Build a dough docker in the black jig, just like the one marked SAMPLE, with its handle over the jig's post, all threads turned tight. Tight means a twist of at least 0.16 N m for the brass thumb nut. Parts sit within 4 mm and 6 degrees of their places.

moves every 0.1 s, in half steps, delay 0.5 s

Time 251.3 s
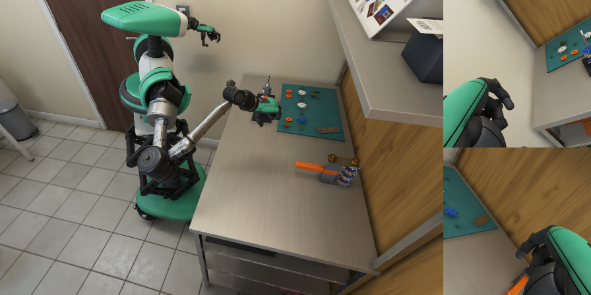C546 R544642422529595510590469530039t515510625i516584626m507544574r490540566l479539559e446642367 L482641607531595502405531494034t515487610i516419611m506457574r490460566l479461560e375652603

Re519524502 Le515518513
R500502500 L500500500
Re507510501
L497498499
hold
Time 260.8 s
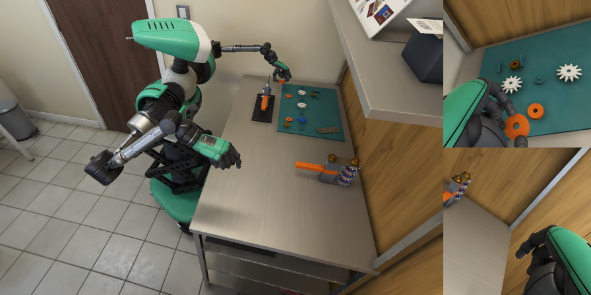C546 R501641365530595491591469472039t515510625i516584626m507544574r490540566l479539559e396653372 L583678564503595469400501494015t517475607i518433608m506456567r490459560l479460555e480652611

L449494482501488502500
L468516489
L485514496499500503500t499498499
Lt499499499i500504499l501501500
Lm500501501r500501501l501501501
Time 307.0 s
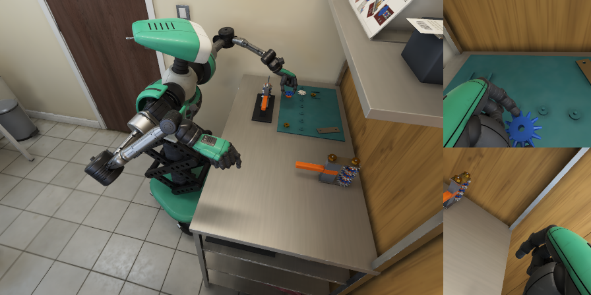C546 R501642365530595491591469472039t515510625i516584626m507544574r490540566l479539559e396653372 L586671528510591459403501477028t515484624i515427626m507455564r490458557l478458551e498633605

L457460576502534499500e467534505
L458480574501528502500e470528503
L466504559501518502500
L479520539
L491514518
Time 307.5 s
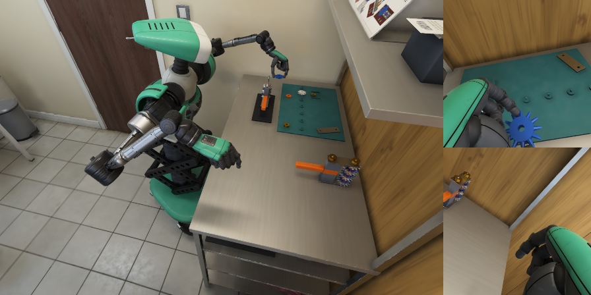C546 R501642365530595491591469472039t515510625i516584626m507544574r490540566l479539559e396653372 L574657547497591458400501510027t515484624i515427626m507455564r490458557l478458551e484649611

L496506506
hold
hold
L497504484504500503500
L491508469504500505500
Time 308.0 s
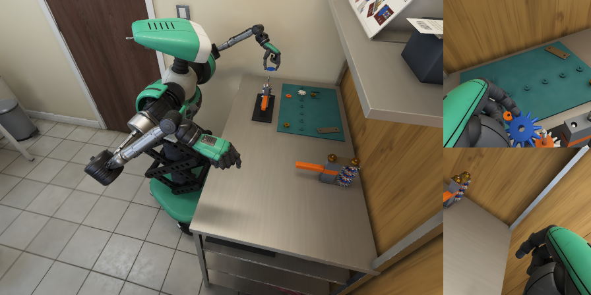C546 R501642365530595491591469472039t515510625i516584626m507544574r490540566l479539559e396653372 L566657560491591459403501523027t515484624i515427626m507455564r490458557l478458551e478656611

L491510462506500504500
L492510464506500504500
L495510476
L497512490
L499512498
L500510500
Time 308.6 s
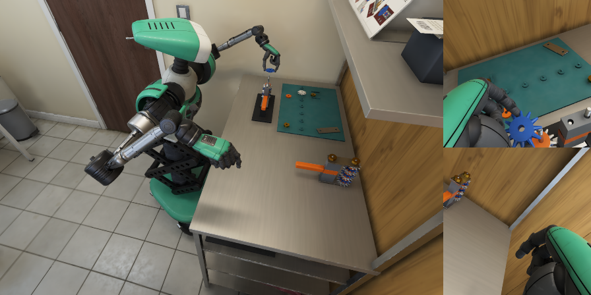C546 R501642365530595491591469472039t515510625i516584626m507544574r490540566l479539559e396653372 L565658556489591461403498523027t515484624i515427626m507455564r490458557l478458551e479655611

L500510500
L500512500
hold
L498502501
hold
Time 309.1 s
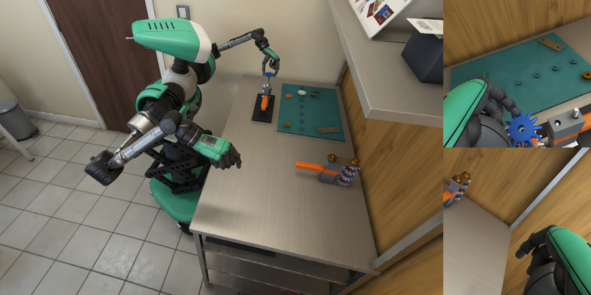C546 R501642365530595491591469472039t515510625i516584626m507544574r490540566l479539559e396653372 L564662552488592463403496523027t515484624i515427626m507455564r490458557l478458551e479655611

hold
L500514500
L500530500
L500542500
L500546500
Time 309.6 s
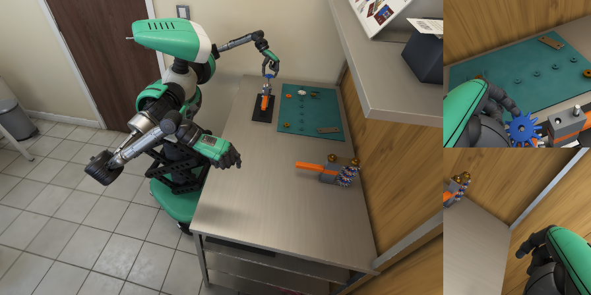C546 R501642365530595491591469472039t515510625i516584626m507544574r490540566l479539559e396653372 L564663552488592463403496523027t515484624i515427626m507455564r490458557l478458551e478656611

L500540500
L501528502e489502501
L500514500
hold
hold
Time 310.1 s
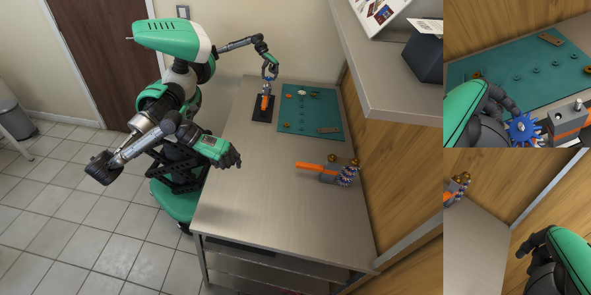C546 R501642365530595491591469472039t515510625i516584626m507544574r490540566l479539559e396653372 L564670552488592463403496523027t515484624i515427626m507455564r490458557l478458551e476659610

hold
Lt500492499i500506499r500499500
Lt500499501i500497501m500500501
Lt500508502i500486502m500501505r500501502l500501501
Lt500520501i500473499m500502507r500503504
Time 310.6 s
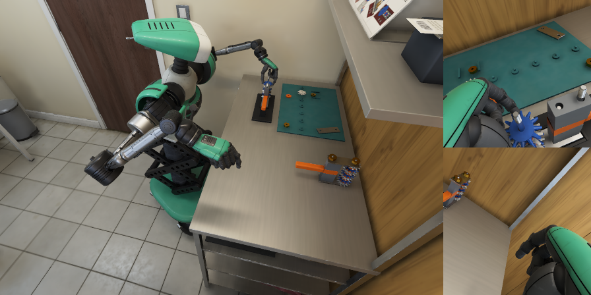C546 R501642365530595491591469472039t515510625i516584626m507544574r490540566l479539559e396653373 L564675552488592463403496523028t515484624i515426626m507455564r490458557l478458551e474659611

Lt500524499i500473497m500501508r500501505l500501504
Lt500519497m500500506r500501504l501502507
Lt500511497
Lr500500502
Lr500500502l500500502
L500490500r500500502
L498474501r500500502
L504450503r500500502
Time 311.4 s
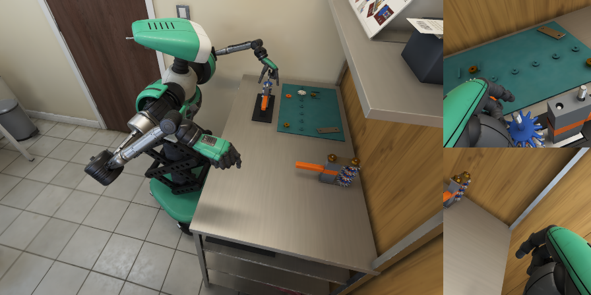C546 R501642365530595491591469472039t515510625i516584626m507544574r490540566l479539559e396653373 L564675552488592463403496523068t515509624i515395624m507457574r490460562l478461557e474659611

L515430504502502499500
L538436510504508498500t500489502i500505502
L568462516504514498500t500484501i500511501
L588496522503518496500t500485498i500511501
L594524524504518494500t500489493i500512496
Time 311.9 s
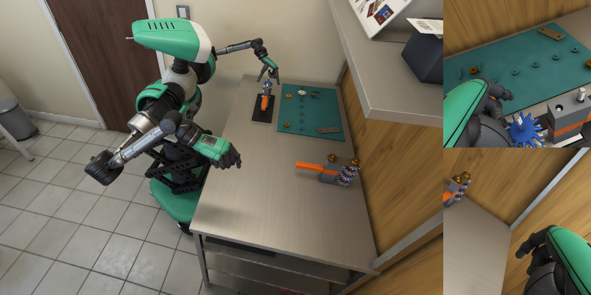C546 R501642365530595491591469472039t515510625i516584626m507544574r490540566l479539559e396653372 L564672552488592463403496523072t515513623i515395624m507457574r490460565l478461560e476658611

L591542523504518494500t500489486i500512488
L588550522504518494500t501490485i501513483
L581558521504516494500t500495491i501510487e560450469
L570572520504512494500t500495495i500503494e558472468
L552586515502508495500t499499500i499499501
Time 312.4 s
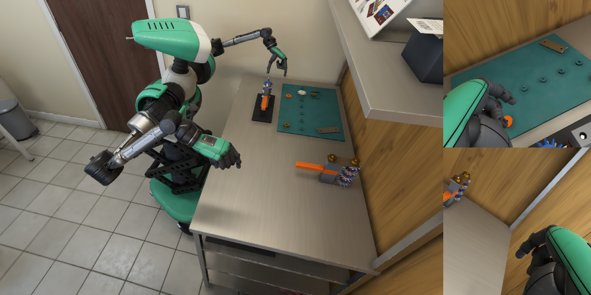C546 R501642365530595491591469472039t515510625i516584626m507544574r490540566l479539559e396653373 L579662556485593467406497533049t515496623i515407625m507457574r490460566l478461560e490642609

L534590510t500495498i500503498m500500498r500500498l501500498
L517584507501502497500t500499499i500499500m500499500r499500500l501500500
L506564504t500497498i500502498m500500499r500500499l500500499
L500540500t500501500m500500501r500500501l500500501
Li500501500
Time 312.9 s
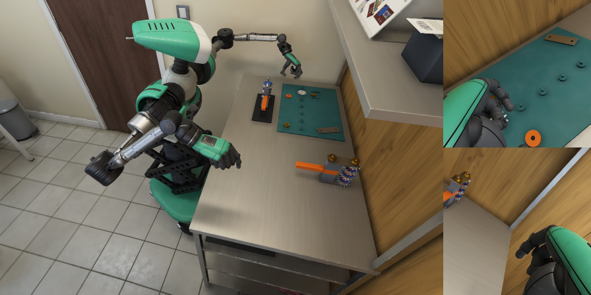C546 R501642365530595491591469472039t515510625i516584626m507544574r490540566l479539559e396653372 L599677562484595472412499547029t516484608i516423608m507457574r490460566l478461560e504630601

hold
hold
hold
L493514490
L489528481
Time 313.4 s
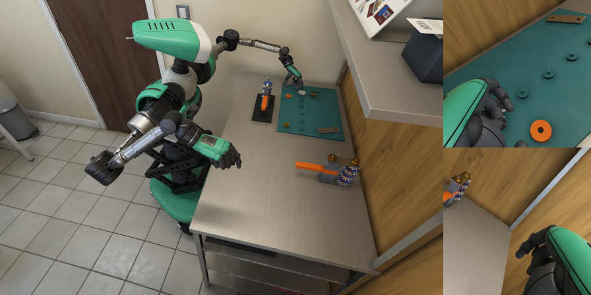C546 R501642365530595491591469472039t515510625i516584626m507544574r490540566l479539559e396653372 L603694563485595473413500549026t516481606i516424607m507457574r490460566l479461559e508632599

L486538476
L486538476
L489536483
L494528492
L499516498
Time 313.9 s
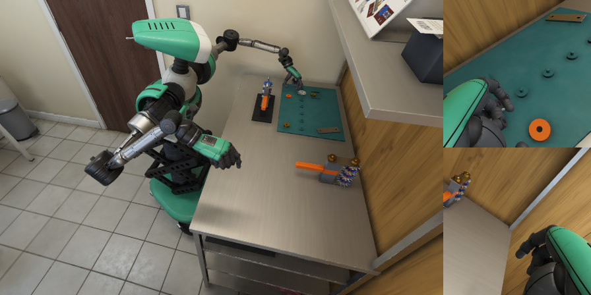C546 R501642365530595491591469472039t515510625i516584626m507544574r490540566l479539559e396653372 L602696561485595473413500549027t516482607i516424608m507457574r490460566l479461560e507633600

hold
hold
Lt500497500i500503500
Lt501495500i501505500
Li501505500
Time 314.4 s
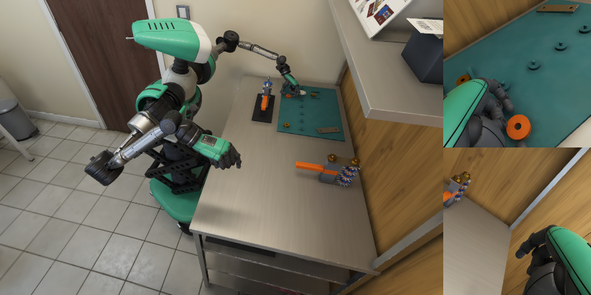C546 R501642365530595491591469472039t515510625i516584626m507544574r490540566l479539559e396653372 L599704557485595473413500549027t516482607i516424608m507457574r490460566l479461560e508634600

Li501505500
Lt500498500i501505500
Li500505500
Lt499503500i500505500
Li500503500
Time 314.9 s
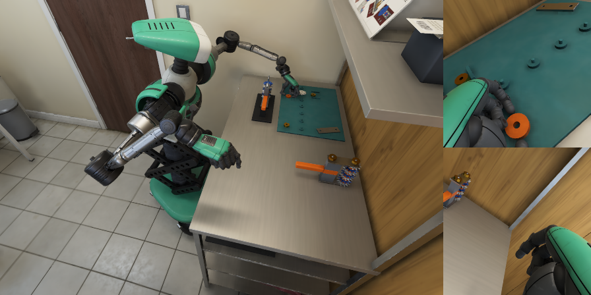C546 R501642365530595491591469472039t515510625i516584626m507544574r490540566l479539559e396653372 L599705557485595473413500549021t517479606i517428608m507457574r490460566l479461560e508634600

Lt500498500i501501499m500500499r500500499l500500499
Lt500495499i500502498m500500497r500500497l500500497
Ll501500497
Lt500496499i501504499m500500497r500500497
Lt500499500i501504499m500500497r500500497l501499498
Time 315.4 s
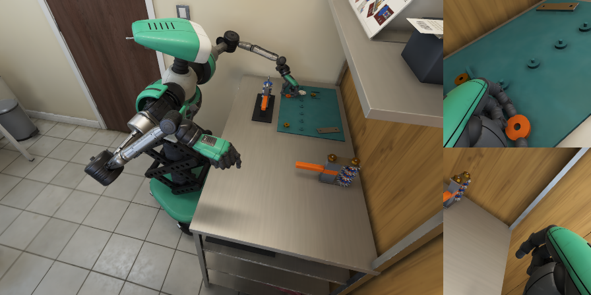C546 R501642365530595491591469472039t515510625i516584626m507544574r490540566l479539559e396653372 L600705557485595473413500549018t517479606i517435608m507457574r490460566l479461560e508634600

Li500503499m500500497l500500498
Lr500499498l500499498
L498498501
L498482501t499499499
L497460499
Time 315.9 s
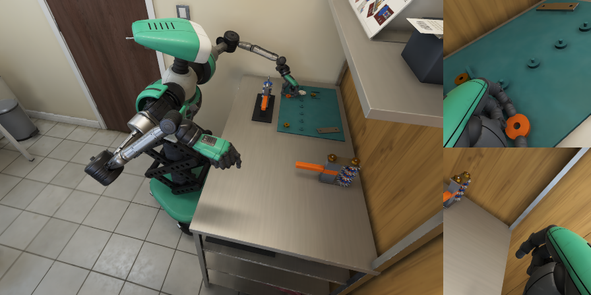C546 R501642365530595491591469472039t515510625i516584626m507544574r490540566l479539559e396653372 L599705557485595473413500549015t518475606i518434608m507456570r490460562l479461556e508634600

L486434498500502500500
L470416499501506502500
L447412497500512500500
L429414495500518500500
L419418497500520500500i501504499
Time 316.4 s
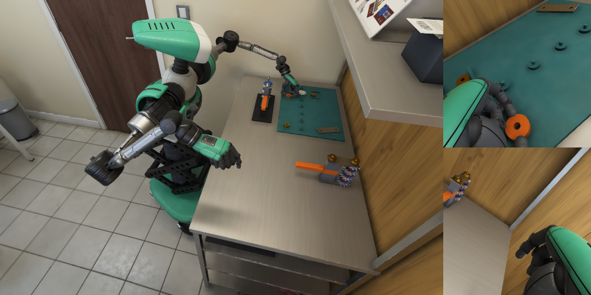C546 R501642365530595491591469472039t515510625i516584626m507544574r490540566l479539559e396653372 L599701557485595473413500549015t517476606i517434608m507457568r490459560l479460554e507634600

L417418498501520502500m500500499
L419422497501518502500t500498499i501505498m500499498r500499499l500500499
L422424495499518503500r500499498
L437440497499514503500m500499498l500499498
L454458498501512502500t499498499r499499498
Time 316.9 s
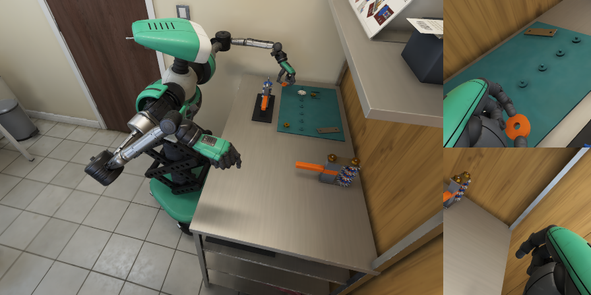C546 R501642365530595491591469472039t515510625i516584626m507544574r490540566l479539559e396653372 L585679556483595475418501558015t517476606i517434608m507457568r490459560l479460554e494638608

L477478498
Li501504499m500500499
Lt499499499i500503499m500501500r500500501l500501501
Lm500501502
L497500499r500501502l501501502
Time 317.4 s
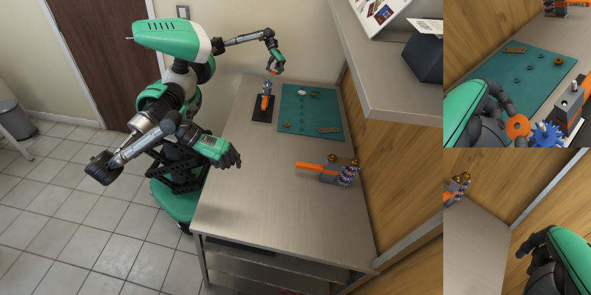C546 R501642365530595491591469472039t515510625i516584626m507544574r490540566l479539559e396653372 L568662555480595478426500567016t517476606i518434608m507455565r490458558l478459553e487646610

L489504487m500500502
L482508477
L485510478
L489512486e488504503
L495512494
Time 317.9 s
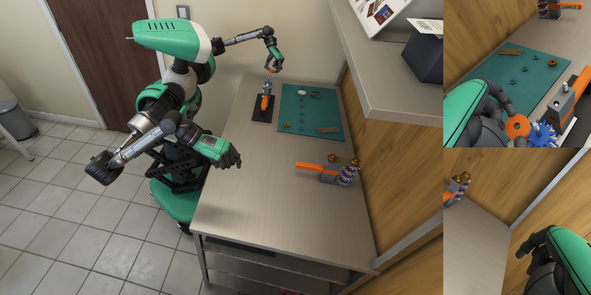C546 R501642365530595491591469472039t515510625i516584626m507544574r490540566l479539559e396653372 L567661555479595478427500568015t517476606i517434608m507456567r490458559l478460554e487646610

L497512499
L500514500
L500514500
L500510500
hold
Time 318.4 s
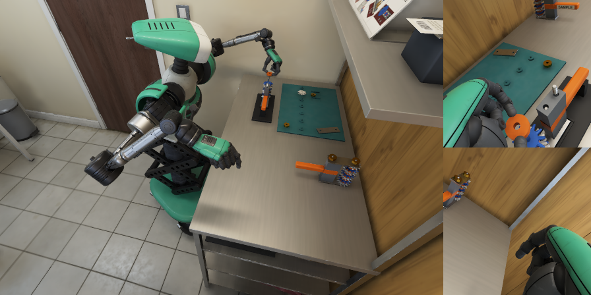C546 R501641365530595491591469472039t515510625i516584626m507544574r490540566l479539559e396653373 L564664551479595478427500568016t517476606i517434608m507456567r490459560l479460554e485647611

hold
L500498500
hold
hold
hold
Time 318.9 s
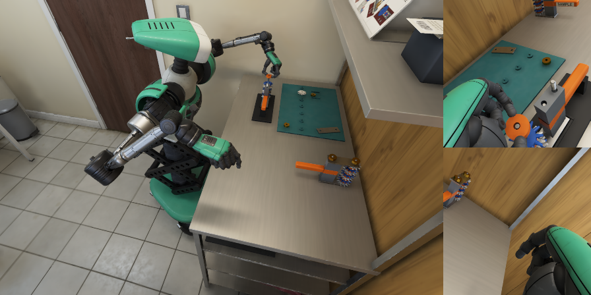C546 R501642365530595491591469472039t515510625i516584626m507544574r490540566l479539559e396653373 L564667551479595478427500568016t517476606i517434608m507456567r490459560l479460554e484648611

L500498500
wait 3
L500510500
L498522501
L498534501
L500536500
L500532500
L501522502
hold
L500502500
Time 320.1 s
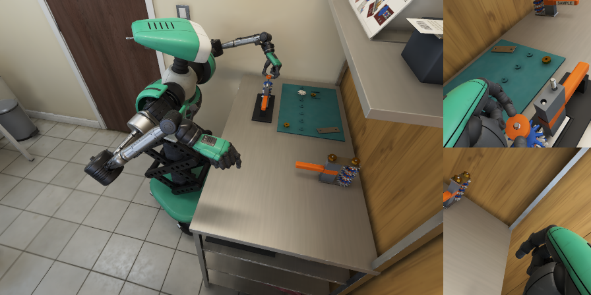C546 R501642365530595491591469472039t515510625i516584626m507544574r490540566l479539559e396653373 L564670551479595478427500568016t517476606i517434608m507456567r490459560l479460554e483649611

hold
hold
Lr500500501
Lt500501504i500499505m500500501
Lt502509513i498487515m500500502r500500501l500500501
